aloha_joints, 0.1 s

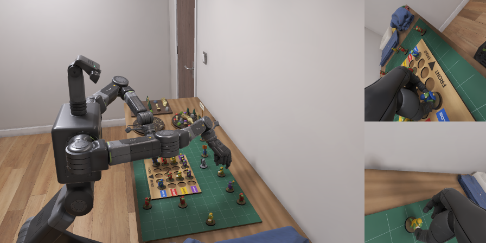R joints 90 -9 -98 40 57 -88 100, 642 -6 70, 0 0 -100, 67 -74 0, 22, tips 15 21 125, 15 72 126, 6 44 74, -10 40 66, -21 39 60. L joints 108 64 -124 134 84 -32 -27, 330 148 53, 22 0 -98, 0 100 0, 5, tips 15 -32 125, 16 -61 125, 6 -44 70, -10 -41 62, -21 -40 56. Torso joints 266. Base. Camera 185 -1206 875, 19 89 -41, 98 -22 -1
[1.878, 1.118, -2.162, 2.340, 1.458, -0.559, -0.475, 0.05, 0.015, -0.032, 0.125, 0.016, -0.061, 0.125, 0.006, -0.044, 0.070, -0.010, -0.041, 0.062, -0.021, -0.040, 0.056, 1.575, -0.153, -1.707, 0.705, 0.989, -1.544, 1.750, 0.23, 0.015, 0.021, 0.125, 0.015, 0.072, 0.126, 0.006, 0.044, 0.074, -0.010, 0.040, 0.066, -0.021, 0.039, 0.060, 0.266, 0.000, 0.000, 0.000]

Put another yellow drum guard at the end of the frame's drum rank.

[1.866, 1.116, -2.170, 2.344, 1.421, -0.553, -0.450, 0.00, 0.016, -0.036, 0.123, 0.016, -0.057, 0.124, 0.006, -0.044, 0.070, -0.010, -0.041, 0.063, -0.021, -0.040, 0.056, 1.521, -0.163, -1.663, 0.677, 0.917, -1.540, 1.753, 0.14, 0.015, 0.027, 0.125, 0.015, 0.065, 0.126, 0.006, 0.044, 0.074, -0.010, 0.040, 0.066, -0.022, 0.039, 0.059, 0.266, 0.000, 0.000, 0.000]
